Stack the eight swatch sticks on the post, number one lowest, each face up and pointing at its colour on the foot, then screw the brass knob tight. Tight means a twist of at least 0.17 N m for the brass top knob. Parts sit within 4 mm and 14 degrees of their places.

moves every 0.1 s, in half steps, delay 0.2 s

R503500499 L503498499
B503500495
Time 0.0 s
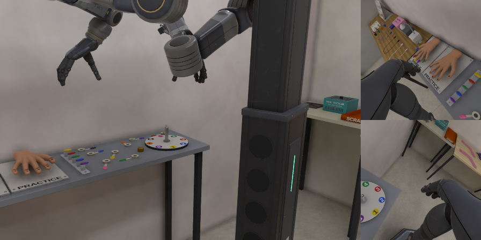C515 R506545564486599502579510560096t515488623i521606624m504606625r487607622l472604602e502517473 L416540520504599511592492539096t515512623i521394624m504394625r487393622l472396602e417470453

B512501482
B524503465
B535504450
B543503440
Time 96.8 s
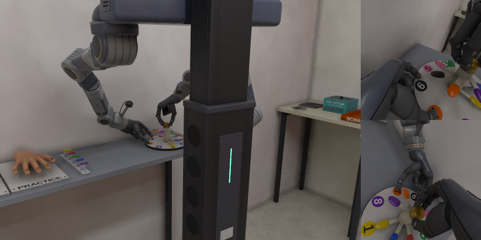C515 R485600602500600500419500558021t514527624i523562625m505563625r490543556l478542551e562582547 L464619605571570491487501401048t517497623i516411624m506457574r490460566l479461560e412530534

R501502496499602497500 L503518495t493497499i495498499
R502504494499598497500 Lt494497499
R501504496499596497500 Lt495497499i495498499
R501504496498600499500e465480600
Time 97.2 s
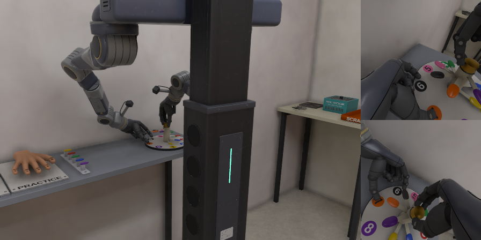C515 R485600602500600500471500596021t514528624i524563625m505564625r490543556l478542551e553585542 L464619605571570491487501401048t517496623i516411624m506457574r490460566l479461560e412529534

R501502496500600500500 Lt496497500
R499500494501566498500 Lt495497500
R499500494499526497500 Li495499499
hold
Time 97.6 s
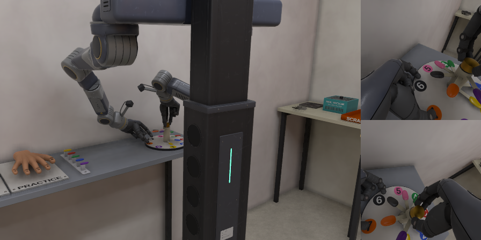C515 R485600602500600501535499594021t515528624i524564625m505564625r490543556l478542551e545581559 L464619605571570491487501401048t517496623i515411624m506457574r490460566l479461560e412529534

hold
R499500497t501510497i499491497m500492497
Rt500504499i499496499m500497499 Lt496497500i494499500
R501500498t500499500i500501500m500501500
R499500497498492499500t500498500i500502500m500502500
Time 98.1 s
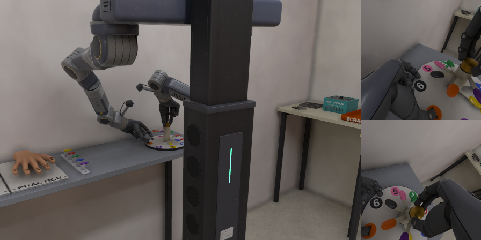C515 R485600602500600501538499593022t516527624i524564626m505564625r490543556l478542551e544581560 L464619605571570491486501401048t517496623i515411624m506457574r490460566l479461560e412529534

R499502497498458499500t500497500i500503500m500503500
R501502498497422501500t500496500i500504500m500504500e554516440
R503502499499406502500i500506500m500506500r500499504l500499501 Li495499499
R500500500500402500500m501505500l501498505
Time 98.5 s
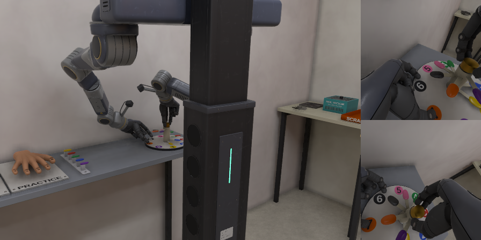C515 R485600602500600499499501600030t515524624i524568626m505568626r490543556l478542551e550583553 L464619605571570491487501401047t517496623i515411624m506457574r490460566l479461560e412529534

R500498500502402501500i500502500r500497504l500498504e517510436
R501498503502402501500r500499505l501498506 Lt497498500
R502498504502402501500r500499505
R503500502500402500500m500499500l501500504
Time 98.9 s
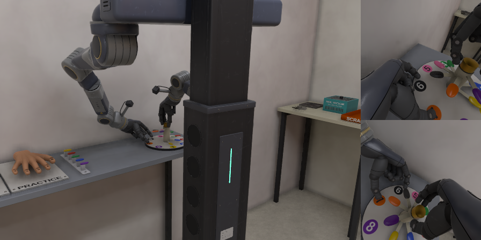C515 R485600602500600500432501573035t516523624i524572626m506572626r490540562l478539557e556585540 L464619605571570491486501401047t517496623i515410624m506457574r490460566l479461560e412529534

R503502502500402500500r500500502l500500502 Li496499500
R502502501500402500500r500500501
R502500501500402500500r500500501
R503500502498402499500
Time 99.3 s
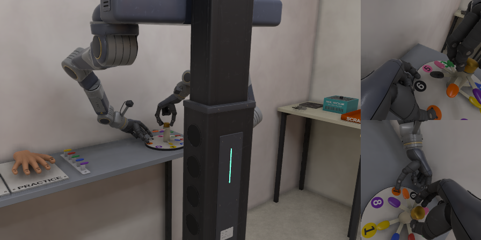C515 R485600602500600501402500518034t516522624i524572626m506571626r490540565l478539559e567578557 L464619605571570491486501401048t517496623i515411624m506457574r490460566l479461560e412529534

R502500501498400499500
R500498500499400502500
R500498500499402502500e463440586
R500498500500402500500
